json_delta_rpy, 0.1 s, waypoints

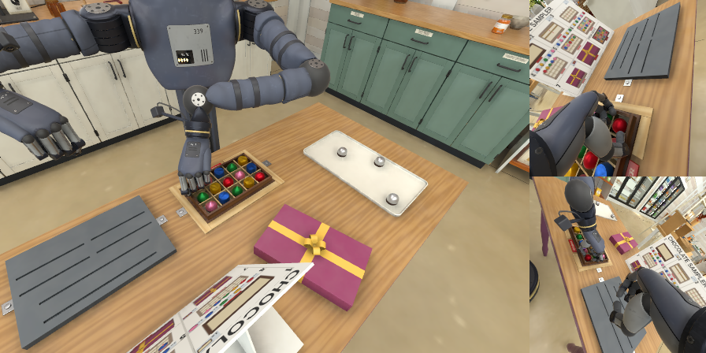R 500 -300 179, 0 0 -100, 50 87 0, 0, tips 17 35 107, 18 58 108, 7 43 74, -10 40 66, -21 39 60. L 493 -81 8, 0 0 -100, -92 39 0, 20, tips 17 -23 107, 17 -71 108, 7 -44 74, -10 -41 65, -22 -38 59. Base. Camera 966 -67 515, -64 26 -72, 33 94 4

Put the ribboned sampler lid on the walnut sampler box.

{"right": {"position": {"x": 0.3, "y": -0.2, "z": -0.1}, "rotation": {"roll": -0.3, "pitch": -0.1, "yaw": 0.1}, "thumb": {"thumb_x": -0.1, "thumb_y": 0.1, "thumb_z": 0.0}, "index": {"index_x": -0.1, "index_y": -0.1, "index_z": 0.0}, "middle": {"middle_x": -0.1, "middle_y": 0.8, "middle_z": -0.1}, "ring": {"ring_x": -0.1, "ring_y": 0.3, "ring_z": -0.5}, "little": {"little_x": -0.5, "little_y": 0.8, "little_z": -0.8}}, "left": {"position": {"x": 0.5, "y": 0.8, "z": 11.8}, "rotation": {"roll": 0.1, "pitch": -0.2, "yaw": 0.7}, "grip": 0.20, "thumb": {"thumb_x": 0.0, "thumb_y": -0.1, "thumb_z": 0.0}, "index": {"index_x": 0.2, "index_y": 0.8, "index_z": 0.0}, "middle": {"middle_x": 0.0, "middle_y": -0.3, "middle_z": -0.5}, "ring": {"ring_x": 0.0, "ring_y": 0.0, "ring_z": 1.0}, "little": {"little_x": 0.2, "little_y": -0.1, "little_z": 0.2}}, "base": {"forward": -0.2, "left": 0.0, "turn_left": 0.0}}
